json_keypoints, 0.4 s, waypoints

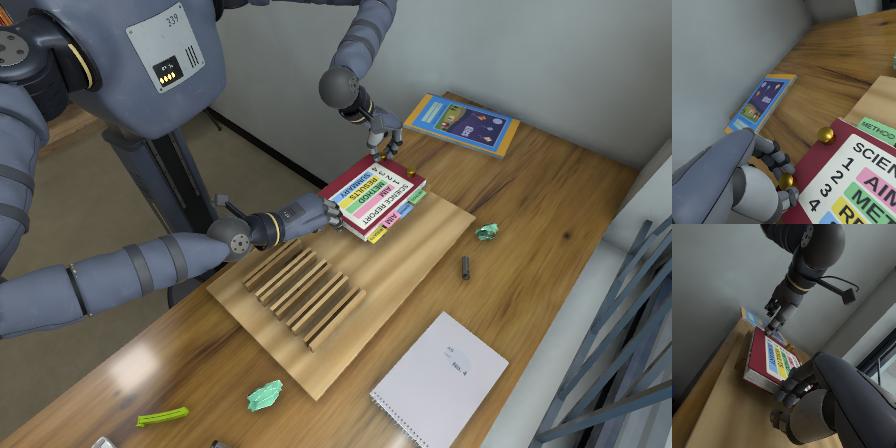R 444 -29 45, 20 46 -87, 34 80 50, 8, tips 15 35 124, 21 58 125, 4 59 125, -12 59 122, -28 61 109. L 472 192 70, 0 0 -100, -49 -87 0, 13, tips 16 -32 124, 23 -60 124, 6 -60 125, -10 -40 61, -21 -39 55. Camera 714 -414 630, -33 53 -78, 87 50 -3
{"right": {"points": [420.7, -83.9, 149.4, 439.6, -40.0, 38.4, 449.1, -17.4, 52.6], "thumb": [15.1, 34.9, 124.1], "index": [21.0, 58.0, 125.2], "middle": [4.1, 58.5, 125.3], "ring": [-12.5, 59.2, 121.9], "little": [-27.9, 60.6, 109.5]}, "left": {"points": [471.7, 191.5, 190.4, 463.7, 177.3, 70.4, 479.7, 205.9, 70.4], "thumb": [15.6, -32.4, 123.9], "index": [23.1, -60.0, 124.4], "middle": [6.2, -60.5, 124.8], "ring": [-9.5, -40.3, 61.4], "little": [-20.6, -39.2, 55.4]}}

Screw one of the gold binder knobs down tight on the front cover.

{"right": {"points": [420.6, -83.4, 149.5, 439.4, -39.5, 38.5, 449.0, -17.0, 52.7], "thumb": [15.3, 35.3, 123.7], "index": [21.0, 58.2, 125.3], "middle": [4.1, 58.7, 124.6], "little": [-27.8, 60.6, 109.5]}, "left": {"points": [472.6, 193.1, 188.8, 462.3, 189.4, 68.9, 481.2, 195.8, 68.8], "thumb": [15.7, -46.5, 119.8], "index": [22.3, -55.0, 123.4], "middle": [5.6, -52.4, 121.7], "ring": [-9.5, -40.3, 58.4], "little": [-20.8, -39.7, 52.7]}}
